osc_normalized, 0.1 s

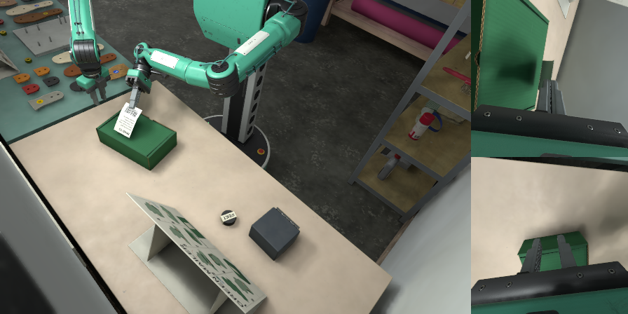R 638 -239 140, -1 -1 -100, -100 -3 1, 27. L 608 -90 168, 80 33 -50, 53 2 85, 0. Base. Camera 1210 637 987, -58 -27 -76, -53 84 11

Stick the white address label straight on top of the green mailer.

[0.005, 0.015, 0.002, 0.000, 0.000, 0.000, 0.52, -0.002, 0.000, -0.012, 0.000, 0.000, 0.000, 1.00, 0.000, 0.000, 0.000]
